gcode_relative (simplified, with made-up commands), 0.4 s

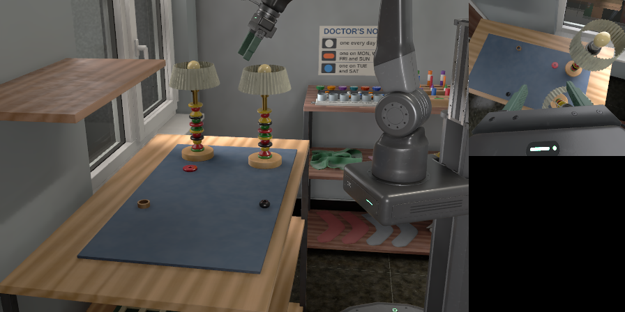R 398 -356 388, 52 -4 -85, -8 -100 0, 80. Base. Camera 838 1338 699, -22 -91 -34, -97 24 -2

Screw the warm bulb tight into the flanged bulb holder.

G91 G1 X29.3 Y20.9 Z2.6 A-0.2 B0.2 C3.8 S79.7
